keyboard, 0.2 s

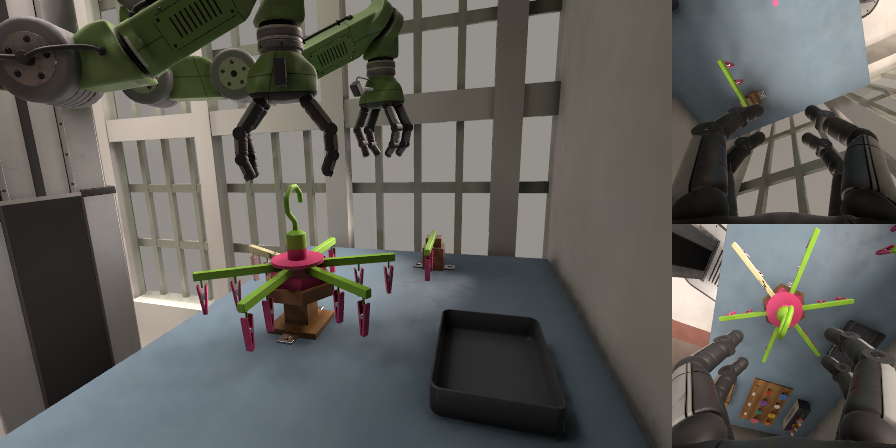R -67 34 539, 0 100 0, 100 0 6, 90, tips 18 -53 147, 18 53 146, -18 53 146, -18 -53 146. L 100 25 840, 0 100 0, -70 0 71, 45, tips 18 31 147, 18 -30 146, -18 -30 146, -18 30 146. Base. Camera 283, -1 21 98, 100 5 0

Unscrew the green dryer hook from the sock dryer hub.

R> f24 x21 thumb 0 10 0 index 0 -10 0 middle 0 -10 0 ring 0 10 0 L> x1
